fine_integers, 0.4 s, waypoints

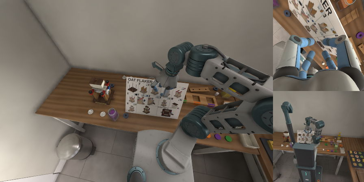R 377 87 288, 8 7 -99, 18 -98 -5, 40, tips 0 -30 158, 29 0 157, 0 29 157, -30 0 158. Base. Head 10 55. Camera 11 175 767, 56 10 -82, 17 -98 0
37719,8720,28784,-30657,-2817,-1347,3983,0,-2954,15758,2910,0,15722,0,2930,15718,-3010,0,15769,0,0,0,1753,9607

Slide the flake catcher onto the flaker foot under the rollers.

36782,-1687,29017,-30918,-694,-957,3966,0,-2987,15754,2920,0,15717,0,2941,15713,-3004,0,15765,-4,0,-2,1756,9608
